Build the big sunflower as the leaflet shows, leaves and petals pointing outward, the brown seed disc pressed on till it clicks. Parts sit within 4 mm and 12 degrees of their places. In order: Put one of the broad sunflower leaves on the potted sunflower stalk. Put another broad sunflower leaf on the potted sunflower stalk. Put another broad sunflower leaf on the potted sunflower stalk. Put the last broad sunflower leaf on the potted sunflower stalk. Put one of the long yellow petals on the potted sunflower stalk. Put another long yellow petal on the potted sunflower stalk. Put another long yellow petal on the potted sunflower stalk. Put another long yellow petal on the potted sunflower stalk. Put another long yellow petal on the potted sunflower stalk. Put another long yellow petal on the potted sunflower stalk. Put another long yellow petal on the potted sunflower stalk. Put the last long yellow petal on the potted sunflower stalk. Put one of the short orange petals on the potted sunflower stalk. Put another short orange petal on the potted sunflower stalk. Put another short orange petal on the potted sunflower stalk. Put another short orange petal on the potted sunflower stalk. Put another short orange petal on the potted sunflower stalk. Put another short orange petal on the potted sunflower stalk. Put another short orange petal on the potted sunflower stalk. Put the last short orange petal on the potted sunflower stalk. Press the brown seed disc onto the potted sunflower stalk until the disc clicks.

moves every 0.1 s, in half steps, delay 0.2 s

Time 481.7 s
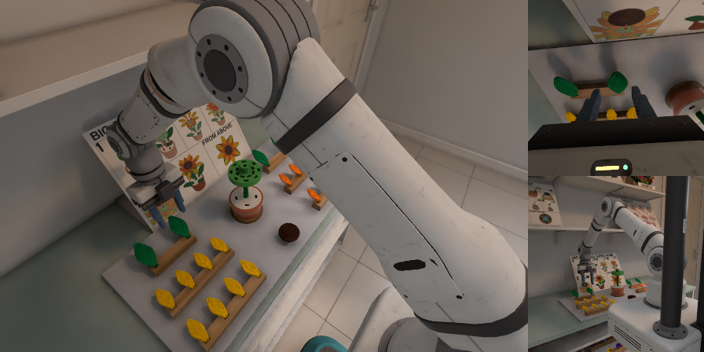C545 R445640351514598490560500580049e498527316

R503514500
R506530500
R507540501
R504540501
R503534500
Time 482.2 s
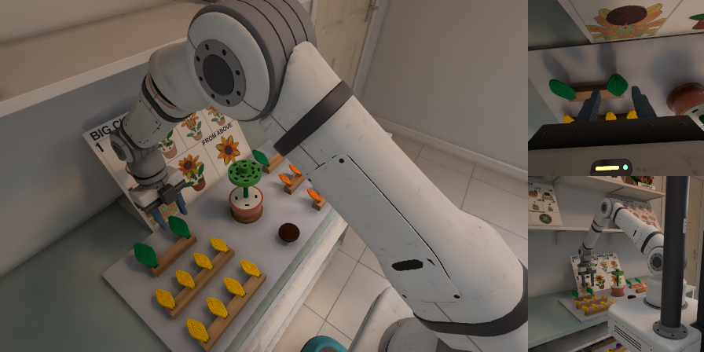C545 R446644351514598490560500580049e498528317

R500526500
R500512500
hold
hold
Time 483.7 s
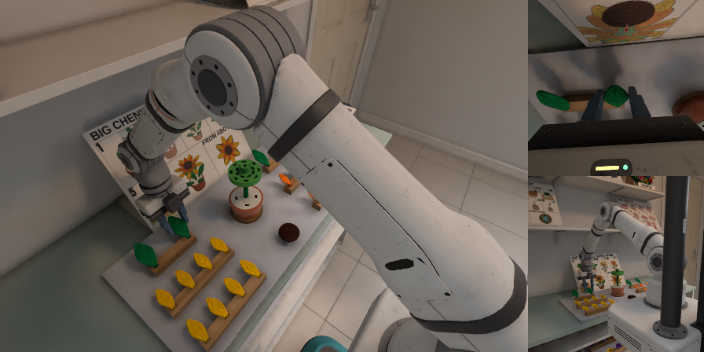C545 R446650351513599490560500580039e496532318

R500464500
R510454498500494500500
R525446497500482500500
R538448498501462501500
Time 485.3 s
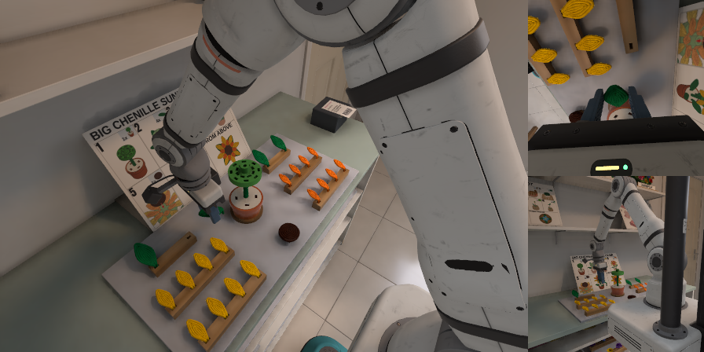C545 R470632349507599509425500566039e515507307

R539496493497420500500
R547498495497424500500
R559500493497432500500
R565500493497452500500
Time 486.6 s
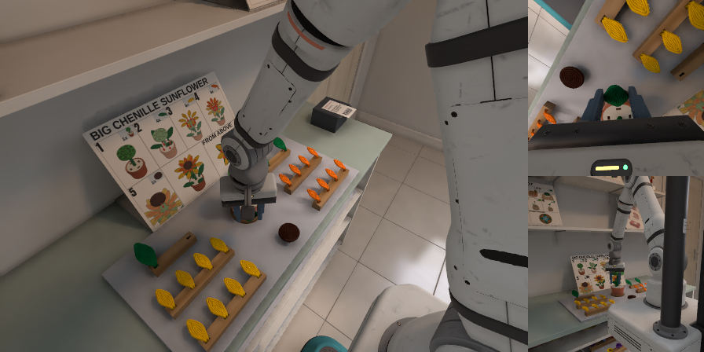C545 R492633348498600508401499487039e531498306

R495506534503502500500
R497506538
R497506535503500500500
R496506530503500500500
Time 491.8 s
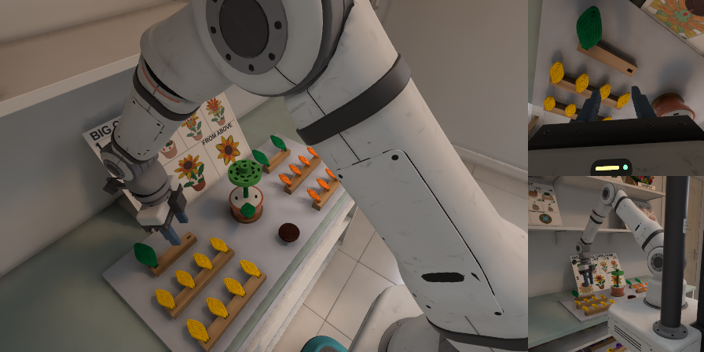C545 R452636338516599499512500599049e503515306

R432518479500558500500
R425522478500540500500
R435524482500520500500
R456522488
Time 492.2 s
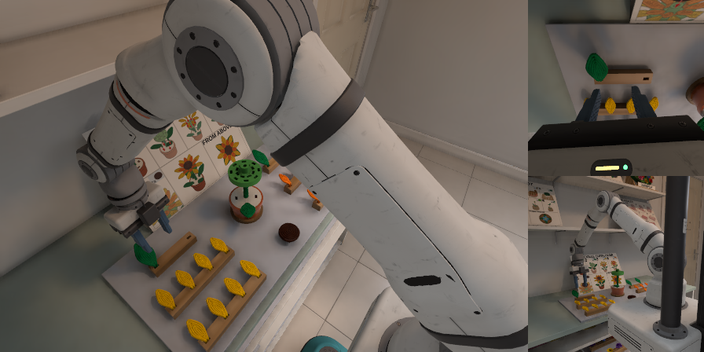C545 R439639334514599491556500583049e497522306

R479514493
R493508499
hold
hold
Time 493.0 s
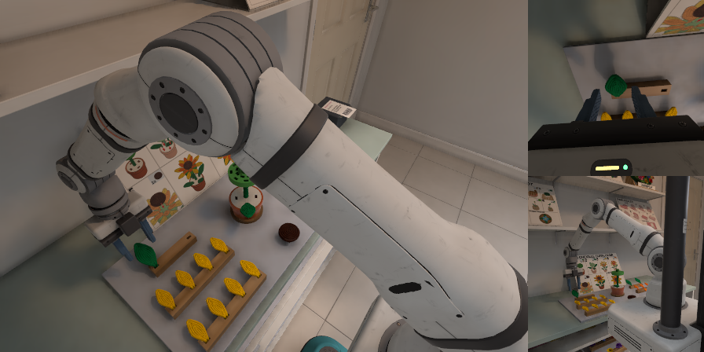C545 R431643331514598490560500580049e490530306

R501526499
R501522499
R500518500
hold
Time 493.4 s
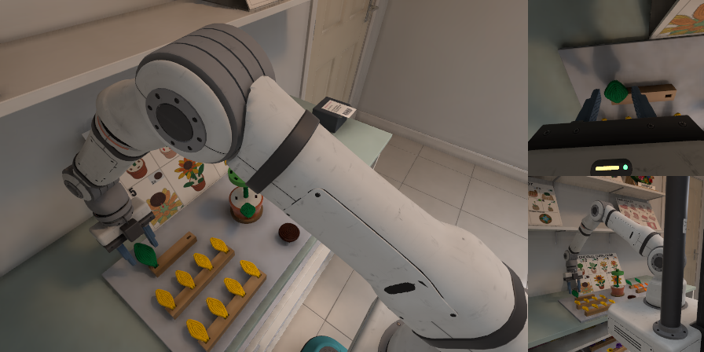C545 R431648331514598490560500580049e489532307

R500502500
hold
hold
R500500500500500500460
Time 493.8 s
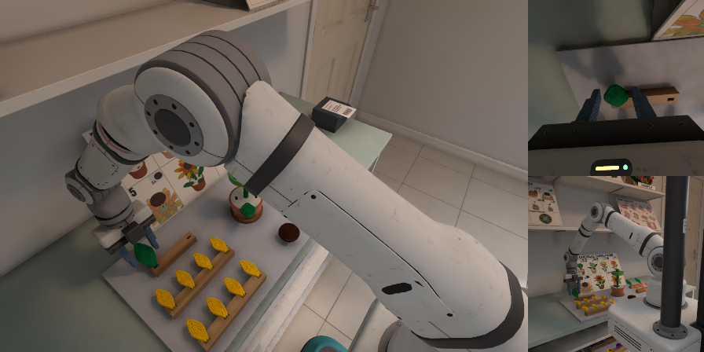C545 R431650331514598490560500580049e488534307

R500500500500500500460
R500500500500500500460
R500498500500500500460
hold
R500492500
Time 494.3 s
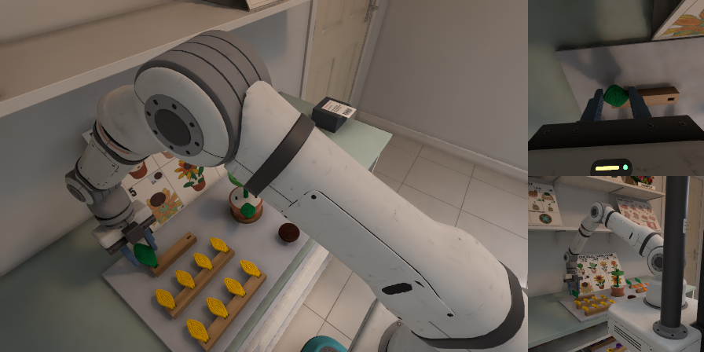C545 R431650331514598490560500580039e488534307

R500482500
R500468500
R503460503
R513464512
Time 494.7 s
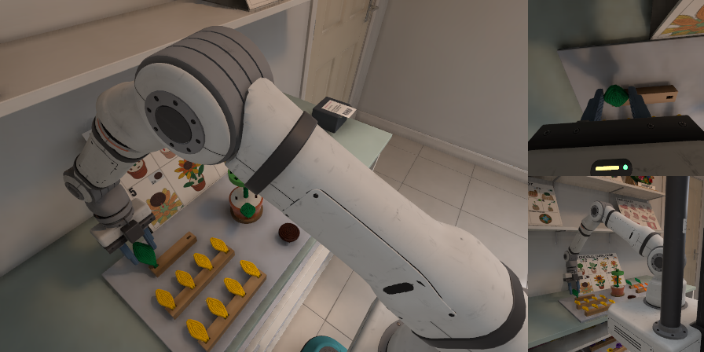C545 R431648331514599490560500580039e488533307

R525470529500494500500
R542476549501478501500
R554474565502460504500
R561474575503446506500
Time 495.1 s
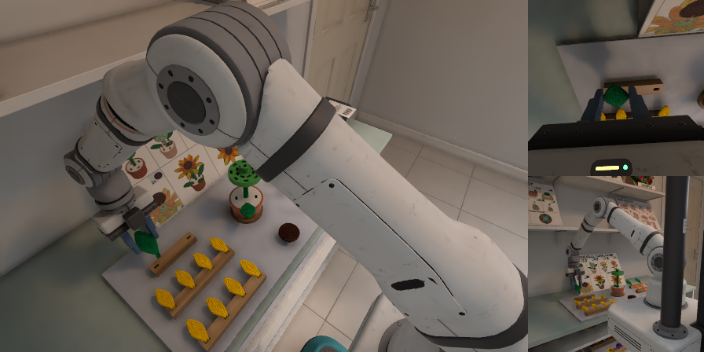C545 R435641335514599490558500582039e492528307

R564476578504438507500
R565480579503434508500
R567480578502434507500
R567482575500446506500
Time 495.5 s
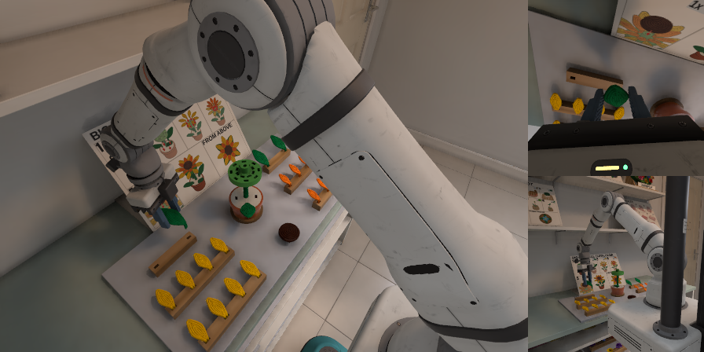C545 R447636351512599498522500598039e500522312

R561486569500462503500
R551490554501480501500
R536494537
R522498518
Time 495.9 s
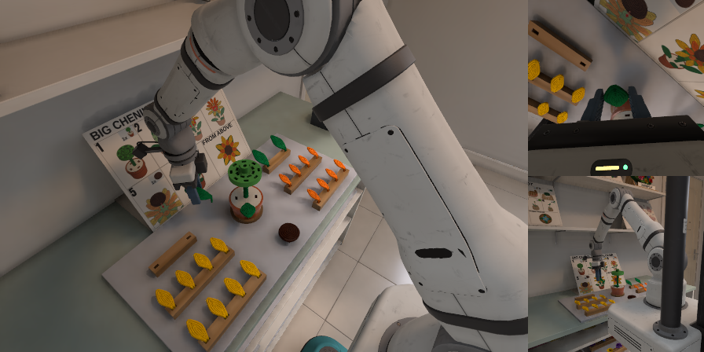C545 R460633366508600501487500599039e510517318

R510500507
hold
hold
hold
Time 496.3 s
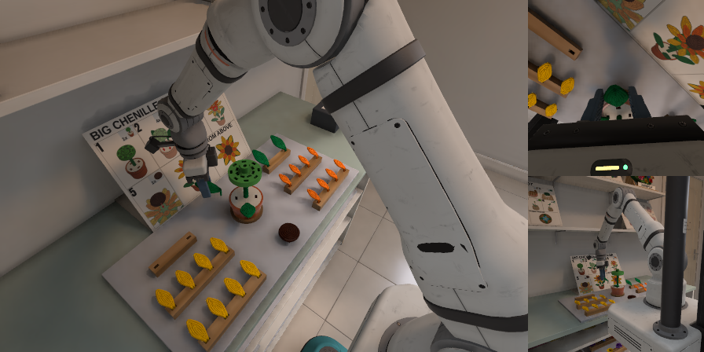C545 R464633369508600502486499599039e512516320

R511502503
R523504502
R533504503500502500500
R537506502
R535508503500502497500
R530506504
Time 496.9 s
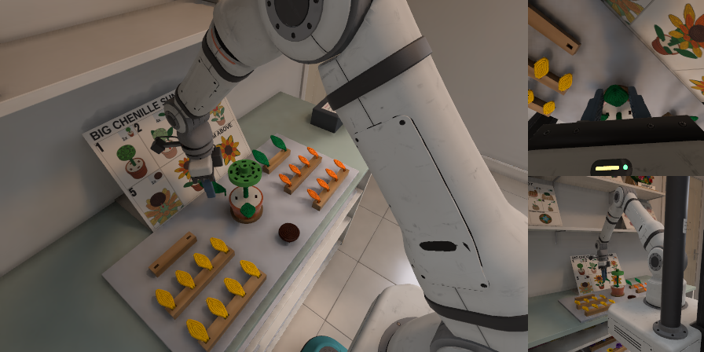C545 R468633370508600502487499599039e514515320

R517504502
hold
R500502500
hold
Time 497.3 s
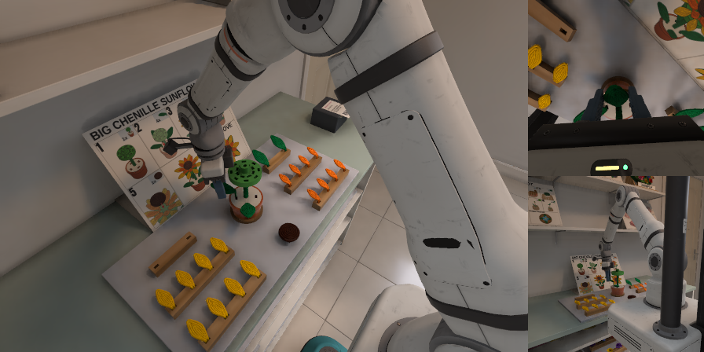C545 R474635371509600502488499599039e516514321

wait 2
R501500499
R500504500
R499508499
R499510499
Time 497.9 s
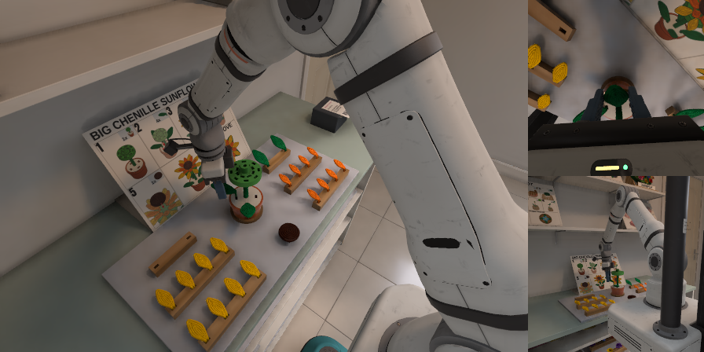C545 R474635371509600502488499599039e516514321

R501510499
R501508501
R501506501
R500504500
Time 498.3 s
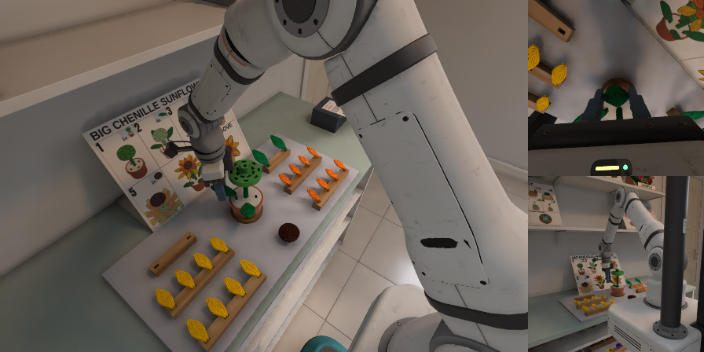C545 R474637370509600502488499599039e516515322

R501506499
R501508499
R500510500
R500508500
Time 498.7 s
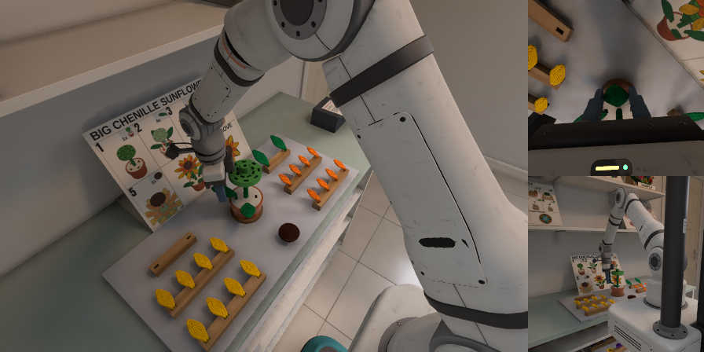C545 R474638371509600502488499599039e515516322

R500504500
hold
hold
R500500500500500500510
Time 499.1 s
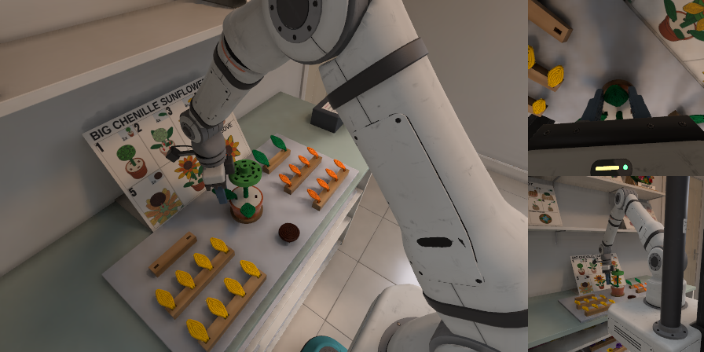C545 R474640371509600502488499599039e515516323

hold
hold
hold
R500494500
R497486500
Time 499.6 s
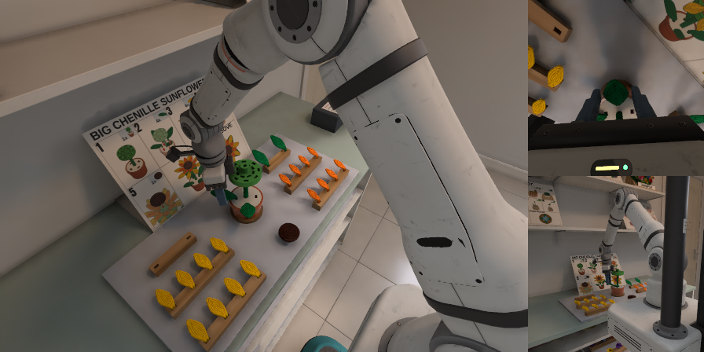C545 R474640371509600502488499599049e515516323

R493474499
R490464499
R483464503
R472470512500502500500
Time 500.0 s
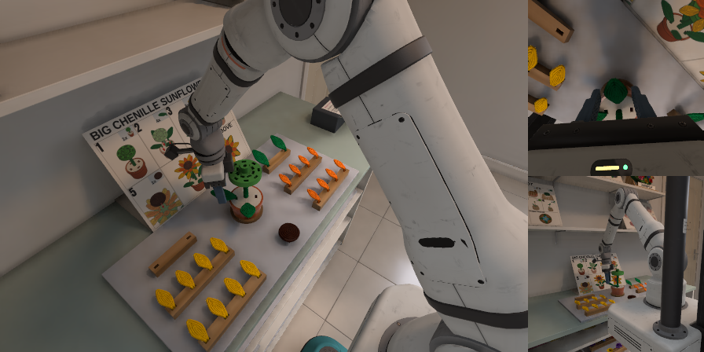C545 R473637371509600502488499599049e515515322

R477480533500508500500
R497492558501518499500
R524502579500532497500
R545508590498546496500
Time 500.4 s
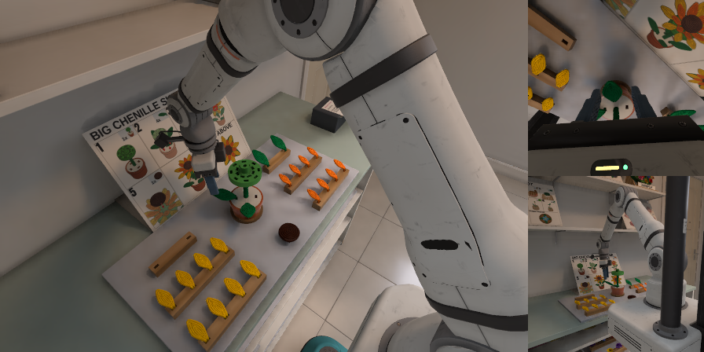C545 R469631373509600502490499599049e515515321

R556514592497554494500
R561518589498556493500
R564520586498556493500
R566522585498556496500
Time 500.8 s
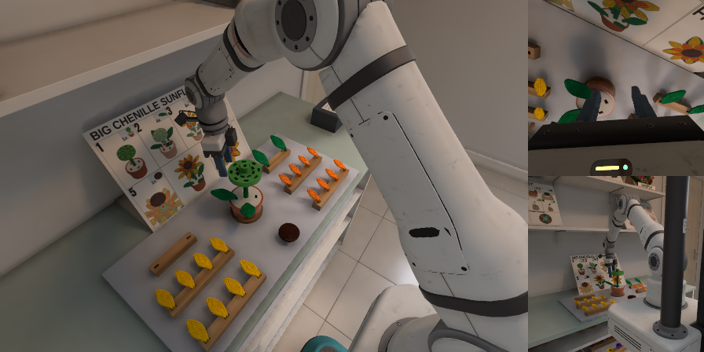C545 R476632391512599498519500598049e517523332

R563526582498546496500
R560528576500530497500
R550528561500516497500
R536526543
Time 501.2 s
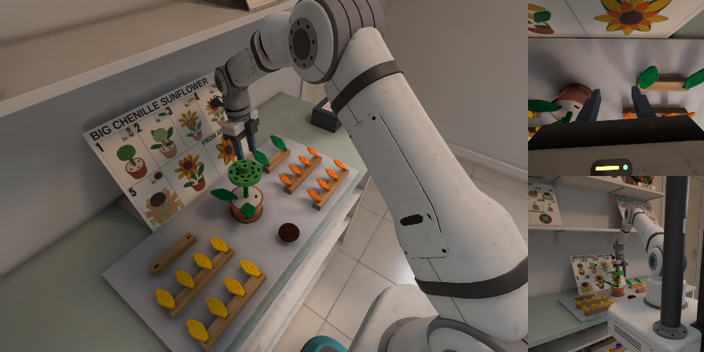C545 R490637409513599491555501584049e523533345

R520520525
R509512511
hold
hold
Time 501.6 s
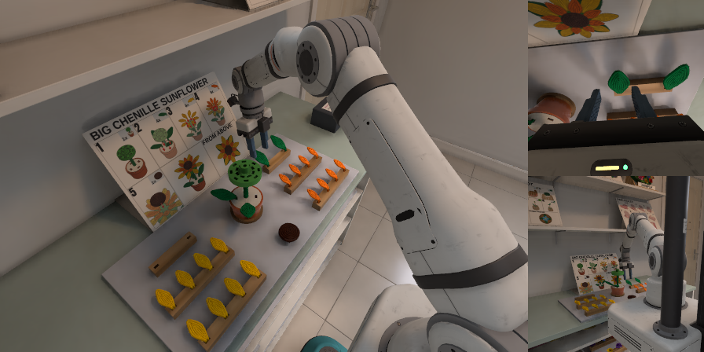C545 R498642419514598489561500580049e526542351

hold
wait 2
R499510501
R496522504
R497528506
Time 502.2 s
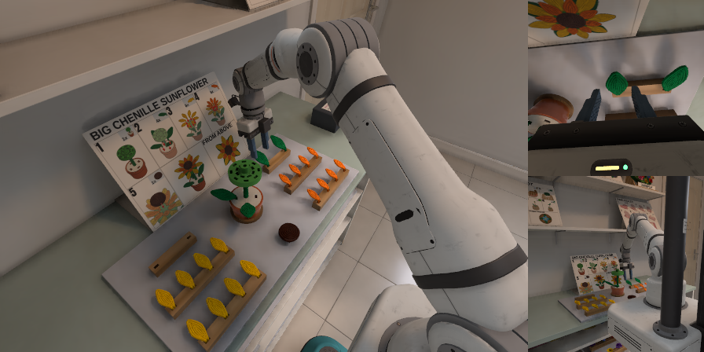C545 R498643419514598490560500580049e526542352

R499528504
R501522501
R501516499
R501510499
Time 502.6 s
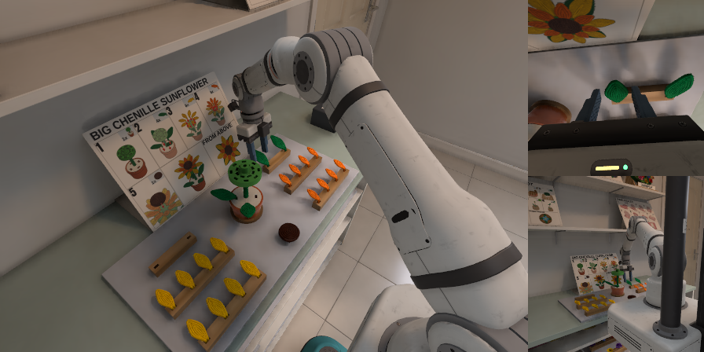C545 R497648420514598490560500580049e525546353

R500504500
hold
hold
R499498499500500500460
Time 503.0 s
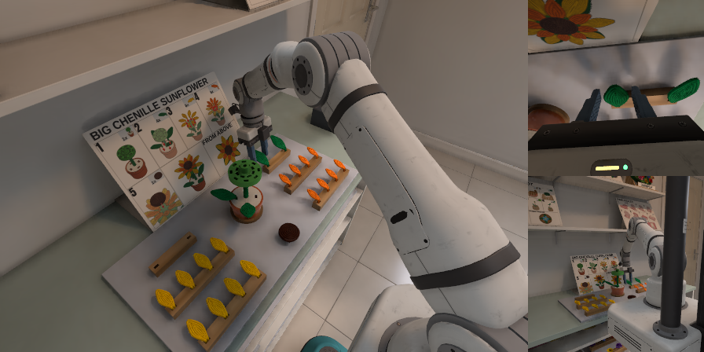C545 R497650420514598490560500580049e525547354

R500498500500500500460
R500500500500500500460
R501500499500500500460
R501500499500500500460
hold
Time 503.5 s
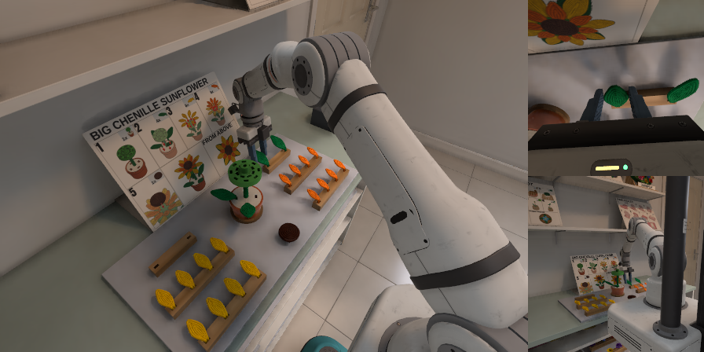C545 R497650420514598490560500580039e525547354

hold
R501492499
R501484499
R501468499
R501458499500502500500
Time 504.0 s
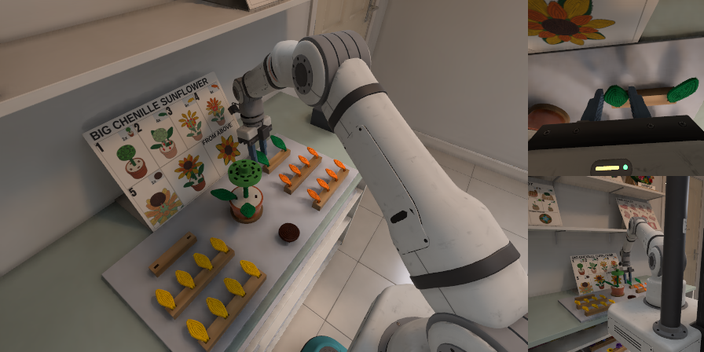C545 R497649420514599490560500580039e525547354

R505448486500512500500
R512448470500526500500
R516456460501548501500
R519470457501568501500
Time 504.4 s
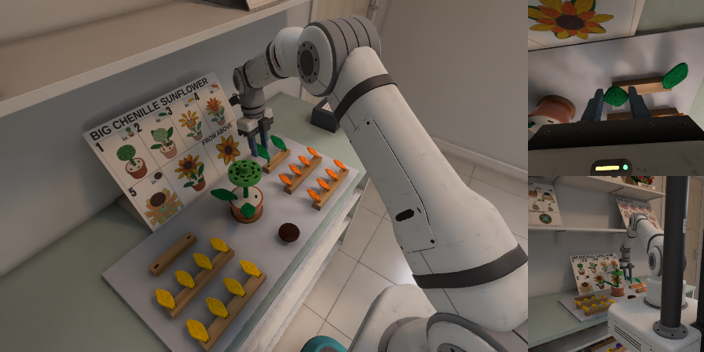C545 R498641418513599489565500576039e526541351

R517482459501578501500
R515486461501582501500
R513488463501582501500
R515490461501580501500
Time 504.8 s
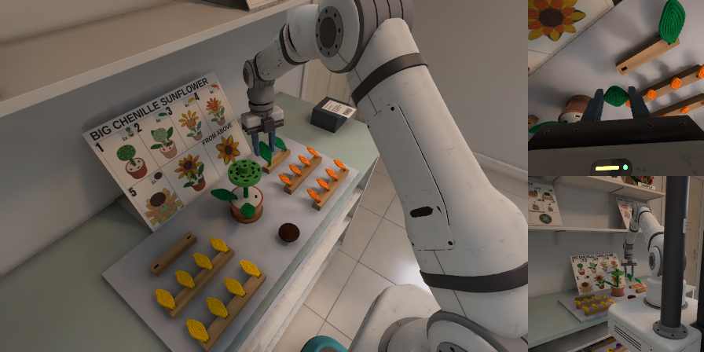C545 R501635409506599486593500537039e531530346

R515492461503580500500
R515494461501582499500
R513494463501582499500
R515496464503582497500
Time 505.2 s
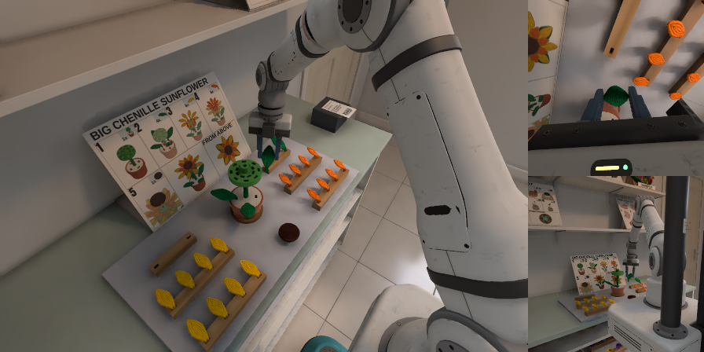C545 R504633402497599487598501480039e535521342

R515494464503580497500
R516496463503580497500
R517496461501580499500
R517498459501580499500
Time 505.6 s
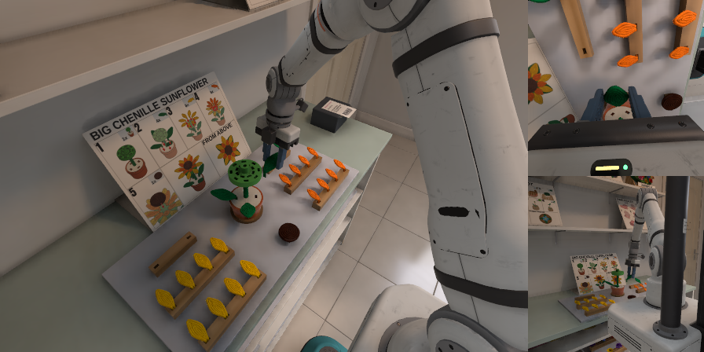C545 R507632394492599492571500429039e539514336

R520498450503572497500
R523500441501558496500
R521502443500534497500
R516504452500514500500
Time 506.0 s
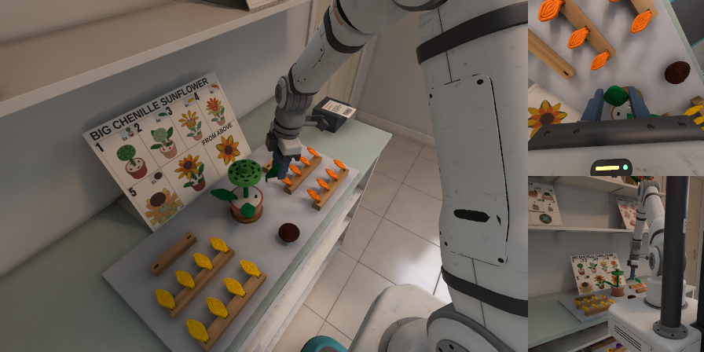C545 R511632385490600499524501403039e542507329

R508504472
R501502487
hold
hold
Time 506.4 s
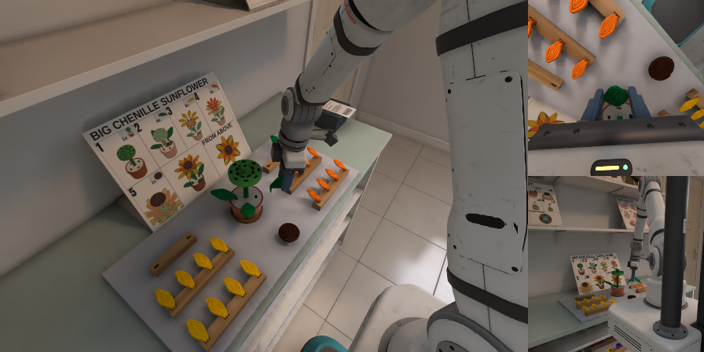C545 R514633376490600500514501401039e543503323

hold
R489500497499500501500
R476504496
R467506497500500503500
R465506497499500504500
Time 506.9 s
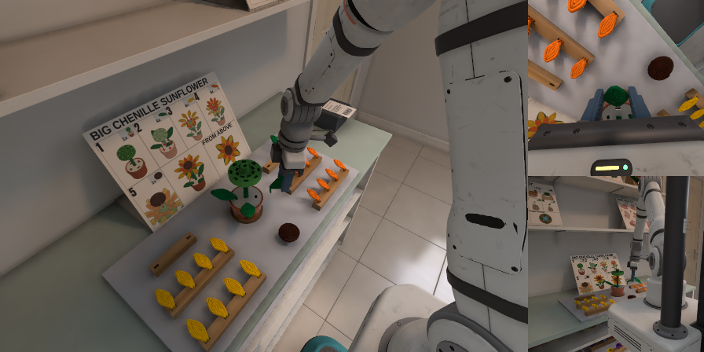C545 R513633376490599499514501401039e543503323

R466504498499502504500
R472504498
R483504498500500503500
R493504499
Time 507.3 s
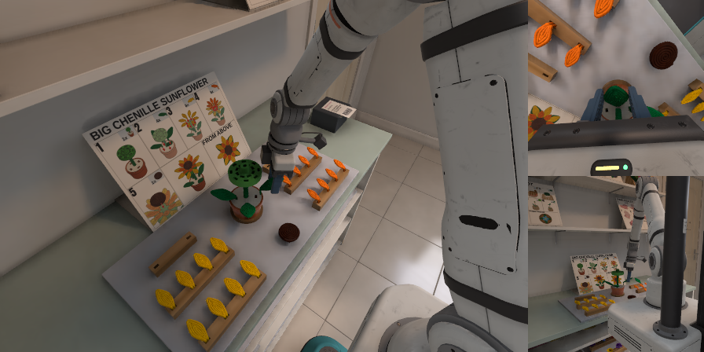C545 R506634376488599499513500401039e539504324

R500502500
hold
hold
R503500500
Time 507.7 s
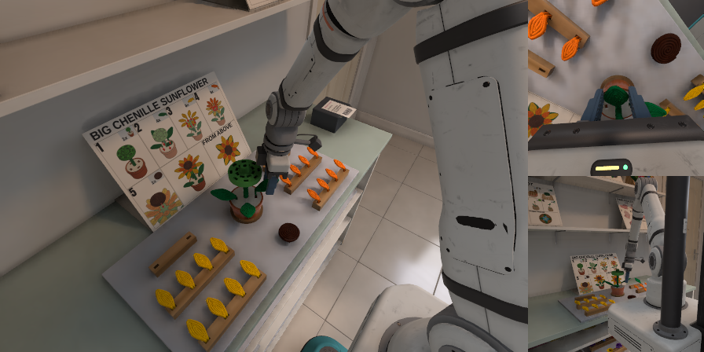C545 R504635375487599499513500401039e538505325

R503504500501500499500
R503508500
R500510500
R500508500
R500506500
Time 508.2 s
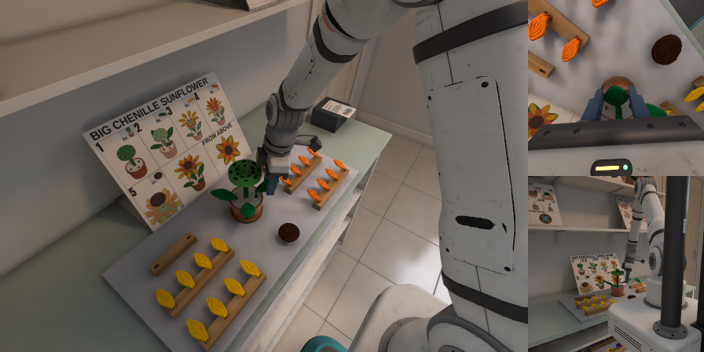C545 R504636375487599499513501401039e538505325

R499506499
R500504500
R500506503
R501508501
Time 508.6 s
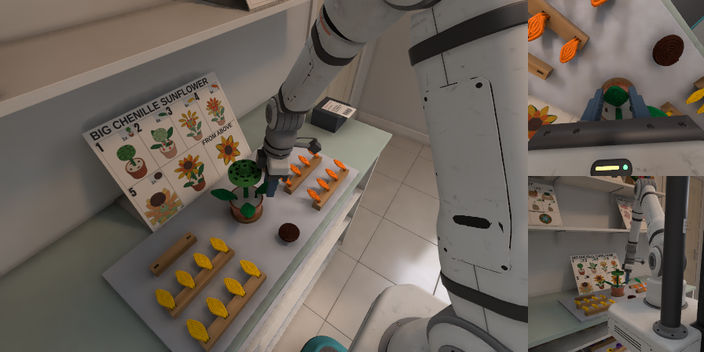C545 R504638375487599499513501401039e538506326

R500512500
R499510499
hold
hold
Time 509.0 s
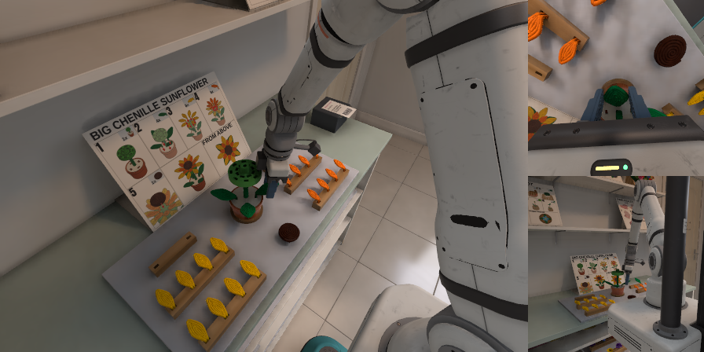C545 R504639375487599499513501401039e537507327

hold
R501500499500500500510
hold
hold
hold
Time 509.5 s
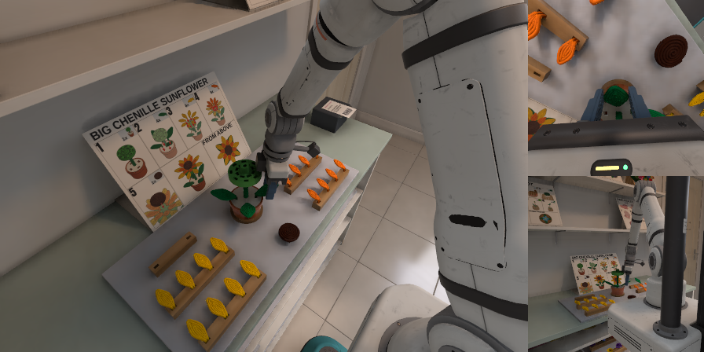C545 R504640375487599499513501401039e537507327

R501494501
R501486501
R507474501
R511464500
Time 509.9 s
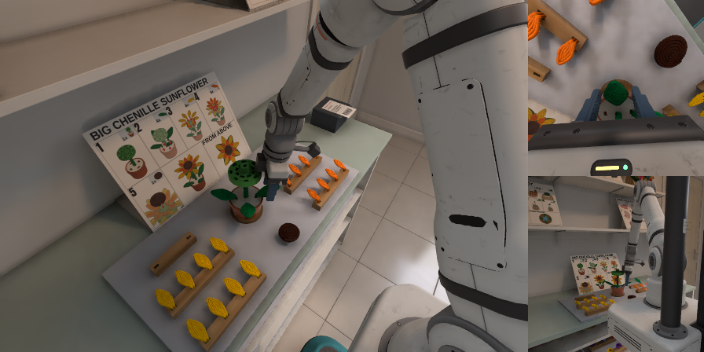C545 R504640375487599499513501401049e537507327

R526466514500496500500
R543476536500488500500
R547490556499468501500
R535498564499442501500
